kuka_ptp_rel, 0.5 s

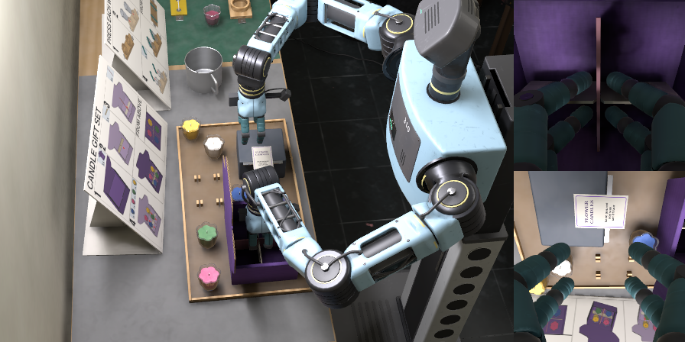R joints 74 54 -73 118 84 -98 -29, 420 -193 197, 0 0 -100, 0 100 0, 50, tips 19 -33 131, 19 33 131, -19 33 131, -19 -33 131. L joints 67 22 -91 95 68 -83 -15, 423 28 47, 0 0 -100, 0 100 0, 12, tips 19 14 131, 19 -14 131, -19 -14 131, -19 14 131. Torso joints 751. Base. Camera 588 1081 1663, -9 -61 -79, -99 11 2

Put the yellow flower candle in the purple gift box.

R: PTP_REL {A1 -0.41, A2 0.91, A3 -0.21, A4 -1.44, A5 -0.93, A6 0.75, A7 -2.37}
R: GRIP(53.9)
R: SET_thumb({thumb_x 0.0, thumb_y -2.0, thumb_z 0.0})
R: SET_index({index_x 0.0, index_y 1.9, index_z 0.0})
R: SET_middle({middle_x 0.0, middle_y 2.0, middle_z 0.1})
R: SET_ring({ring_x 0.0, ring_y -2.0, ring_z 0.1})
L: PTP_REL {A1 1.12, A2 0.38, A3 1.03, A4 1.37, A5 1.12, A6 -1.62, A7 0.41}
L: GRIP(16.3)
L: SET_ring({ring_x 0.0, ring_y -1.2, ring_z -0.1})
